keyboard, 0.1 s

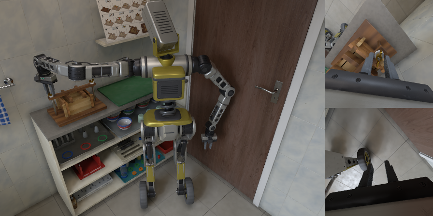R 345 1278 1396, 0 100 0, 100 0 10, 30. L -679 730 1285, 0 100 0, -95 0 30, 28. Base. Camera 1743, 0 55 84, 100 0 0

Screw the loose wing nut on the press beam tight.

-
